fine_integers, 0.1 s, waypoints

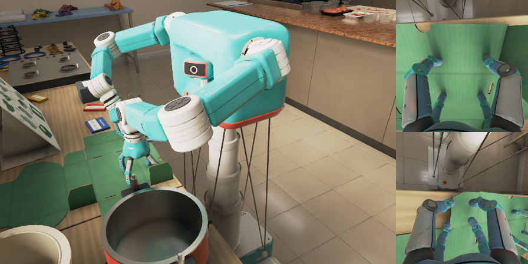R 320 -118 26, -35 36 -87, 63 77 7, 40, tips 0 -28 123, 26 0 123, 0 26 123, -30 0 124. L 376 104 15, 1 -1 -100, -67 74 -2, 96, tips 0 55 123, 53 0 123, 0 -54 123, -55 0 123. Base. Camera 563 896 607, -39 -77 -50, -88 47 -4
32001,-11835,2610,-8735,-25072,-3199,4041,0,-2770,12345,2611,0,12313,0,2610,12310,-3024,0,12355,37596,10412,1493,-11234,29280,-239,9560,0,5458,12317,5344,0,12321,0,-5442,12292,-5479,0,12322,0,0,0

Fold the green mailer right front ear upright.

31878,-11166,2671,-6477,-25783,-3003,2571,0,-2181,12188,2644,0,12322,0,2643,12319,-2544,0,12330,37600,10483,275,-11389,29230,-374,8064,0,5114,12330,5746,0,12322,0,-5367,12338,-5376,0,12325,3,0,0
